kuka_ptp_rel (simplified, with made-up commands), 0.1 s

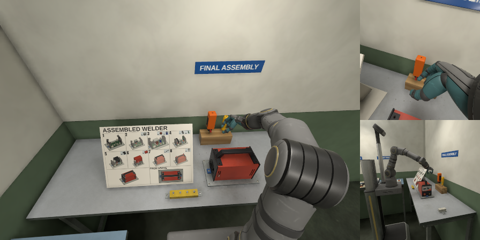R joints 33 15 5 103 55 47 -43, 523 -87 236, 7 54 -84, 99 -13 0, 16, tips 13 21 104, 13 61 105, 5 37 63. Torso joints 583. Base. Camera 25 153 715, 77 -5 -64, -7 -100 0

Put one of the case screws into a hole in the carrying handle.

PTP_REL {A1 -4.02, A2 -1.38, A3 -0.25, A4 0.20, A5 -7.09, A6 -2.96, A7 9.04}
GRIP(11.4)
SET_thumb({thumb_x 1.0, thumb_y 8.3, thumb_z -1.0})
SET_index({index_x 0.8, index_y -8.7, index_z -1.1})
SET_middle({middle_x 0.0, middle_y -0.1, middle_z -1.0})
